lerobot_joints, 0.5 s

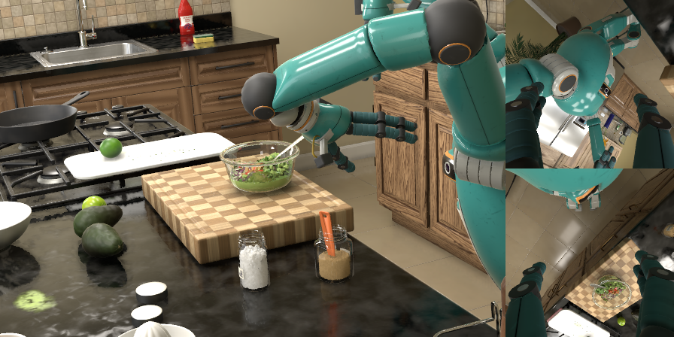R joints 156 40 -70 92 135 -103 5, 301 42 291, 0 0 -100, 0 100 0, 126, tips 0 -75 146, 12 74 147, -12 74 147. L joints 35 142 -27 109 0 109 -5, 240 320 204, -58 -62 -53, 79 -30 -53, 126, tips 0 75 145, 12 -74 147, -12 -74 147. Torso joints 398. Camera -106 1622 599, 39 -87 -30, -92 -38 -8
{"right_j1.pos": 156.3, "right_j2.pos": 40.4, "right_j3.pos": -69.8, "right_j4.pos": 92.0, "right_j5.pos": 135.1, "right_j6.pos": -103.1, "right_j7.pos": 5.5, "right_grip.pos": 100, "right_thumb_x.pos": 0.0, "right_thumb_y.pos": -74.9, "right_thumb_z.pos": 145.6, "right_index_x.pos": 11.5, "right_index_y.pos": 73.6, "right_index_z.pos": 146.7, "right_middle_x.pos": -11.5, "right_middle_y.pos": 73.6, "right_middle_z.pos": 146.7, "left_j1.pos": 34.8, "left_j2.pos": 142.1, "left_j3.pos": -26.6, "left_j4.pos": 108.7, "left_j5.pos": -0.4, "left_j6.pos": 108.5, "left_j7.pos": -4.5, "left_grip.pos": 100, "left_thumb_x.pos": 0.0, "left_thumb_y.pos": 75.1, "left_thumb_z.pos": 145.4, "left_index_x.pos": 11.5, "left_index_y.pos": -74.1, "left_index_z.pos": 146.5, "left_middle_x.pos": -11.5, "left_middle_y.pos": -74.1, "left_middle_z.pos": 146.5, "t1.pos": 397.9}

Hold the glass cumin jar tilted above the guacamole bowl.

{"right_j1.pos": 156.1, "right_j2.pos": 40.4, "right_j3.pos": -69.9, "right_j4.pos": 92.1, "right_j5.pos": 135.0, "right_j6.pos": -103.1, "right_j7.pos": 5.5, "right_grip.pos": 100, "right_thumb_x.pos": 0.0, "right_thumb_y.pos": -74.9, "right_thumb_z.pos": 145.6, "right_index_x.pos": 11.5, "right_index_y.pos": 73.6, "right_index_z.pos": 146.8, "right_middle_x.pos": -11.5, "right_middle_y.pos": 73.6, "right_middle_z.pos": 146.8, "left_j1.pos": 27.0, "left_j2.pos": 142.5, "left_j3.pos": -52.6, "left_j4.pos": 113.7, "left_j5.pos": 20.3, "left_j6.pos": 109.0, "left_j7.pos": 31.6, "left_grip.pos": 100, "left_thumb_x.pos": 0.0, "left_thumb_y.pos": 75.1, "left_thumb_z.pos": 145.4, "left_index_x.pos": 11.5, "left_index_y.pos": -74.1, "left_index_z.pos": 146.5, "left_middle_x.pos": -11.5, "left_middle_y.pos": -74.1, "left_middle_z.pos": 146.5, "t1.pos": 398.3}
